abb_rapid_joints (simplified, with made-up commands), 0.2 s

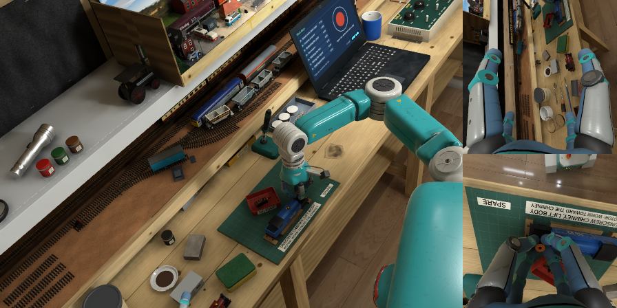R joints 65 68 -55 110 -90 95 -163, 434 -300 69, -1 0 -100, 79 62 0, 10, tips 0 -10 124, 11 0 124, 0 13 124, -12 0 124. L joints 51 70 0 107 -68 81 -125, 446 269 347, 39 -76 -52, -91 -24 -34, 126, tips 0 73 123, 73 0 123, 0 -73 123, -73 0 123. Torso joints 440. Base. Camera 84 495 1090, 41 -60 -68, -90 -38 -20
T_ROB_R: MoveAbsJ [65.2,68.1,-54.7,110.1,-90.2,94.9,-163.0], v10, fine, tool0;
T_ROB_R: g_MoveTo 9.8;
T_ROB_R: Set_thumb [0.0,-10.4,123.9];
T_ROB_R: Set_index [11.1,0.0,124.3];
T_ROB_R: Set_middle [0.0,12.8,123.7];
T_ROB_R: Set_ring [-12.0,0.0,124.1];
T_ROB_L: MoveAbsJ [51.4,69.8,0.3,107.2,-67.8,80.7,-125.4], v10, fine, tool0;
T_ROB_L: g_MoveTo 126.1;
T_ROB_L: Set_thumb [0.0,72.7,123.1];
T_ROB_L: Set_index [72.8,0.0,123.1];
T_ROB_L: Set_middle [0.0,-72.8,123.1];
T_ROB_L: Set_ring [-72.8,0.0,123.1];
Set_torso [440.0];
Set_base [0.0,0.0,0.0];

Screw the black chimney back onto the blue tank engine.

T_ROB_R: MoveAbsJ [65.2,68.1,-54.7,110.1,-90.3,94.8,-163.0], v10, fine, tool0;
T_ROB_R: g_MoveTo 0.0;
T_ROB_R: Set_thumb [0.0,-4.4,118.9];
T_ROB_R: Set_index [0.1,0.0,117.3];
T_ROB_R: Set_middle [0.0,-0.2,116.7];
T_ROB_R: Set_ring [1.0,0.0,117.1];
Set_base [-0.1,0.0,0.0];
